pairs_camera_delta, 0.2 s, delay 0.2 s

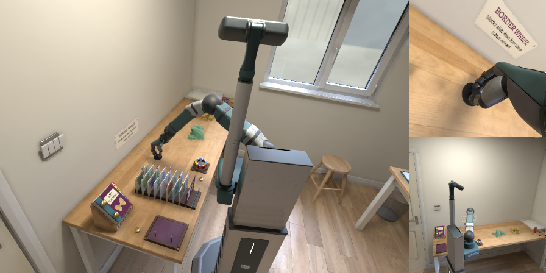R -311 123 1427, -1 87 49, -85 -26 45, 16, tips 14 31 124, 21 62 125, 4 62 125. Base. Camera 967, 9 -84 -53

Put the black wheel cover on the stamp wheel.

position x=+116 y=-19 z=+25 rotation rx=-0.8 ry=+7.3 rz=+4.3 grip=-15 thumb thumb_x=+1 thumb_y=+9 thumb_z=-3 index index_x=+0 index_y=-5 index_z=-2 middle middle_x=+0 middle_y=-3 middle_z=-1 | base forward=+0 left=+0 turn_left=+0.0
